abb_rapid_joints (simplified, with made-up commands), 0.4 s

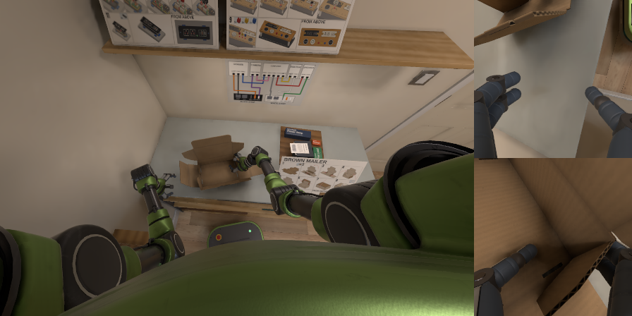R joints -1 13 54 46 -80 -11, 557 -61 26, 54 56 -63, 84 -43 34, 54, tips 0 -29 143, 12 43 146, -12 43 147. L joints 20 -1 92 -3 -107 -39, 448 309 81, 37 -25 -90, -88 21 -42, 82, tips 0 50 145, 12 -48 147, -12 -48 147. Torso joints 758. Base. Camera 92 -12 965, 46 -8 -88, -18 -98 0
T_ROB_R: MoveAbsJ [-0.8,12.5,53.7,45.6,-79.8,-11.4], v10, fine, tool0;
T_ROB_R: g_MoveTo 54.1;
T_ROB_R: Set_thumb [0.0,-28.6,142.7];
T_ROB_R: Set_index [11.5,42.5,146.2];
T_ROB_R: Set_middle [-11.5,42.7,146.8];
T_ROB_L: MoveAbsJ [20.2,-1.3,91.8,-2.8,-107.3,-38.8], v10, fine, tool0;
T_ROB_L: g_MoveTo 81.6;
T_ROB_L: Set_thumb [0.0,50.3,145.4];
T_ROB_L: Set_index [11.5,-48.4,146.6];
T_ROB_L: Set_middle [-11.5,-48.4,146.6];
Set_torso [758.4];
Set_base [0.0,0.0,0.0];

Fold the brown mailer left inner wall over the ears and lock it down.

T_ROB_R: MoveAbsJ [-1.4,12.6,52.2,45.0,-77.6,-11.7], v20, fine, tool0;
T_ROB_R: g_MoveTo 58.4;
T_ROB_R: Set_thumb [0.0,-37.1,145.3];
T_ROB_R: Set_index [11.5,37.5,146.1];
T_ROB_R: Set_middle [-11.5,37.7,146.7];
T_ROB_L: MoveAbsJ [11.5,-4.1,93.8,7.5,-110.7,-1.8], v150, fine, tool0;
T_ROB_L: g_MoveTo 82.1;
T_ROB_L: Set_thumb [0.0,50.6,145.3];
Set_torso [757.5];
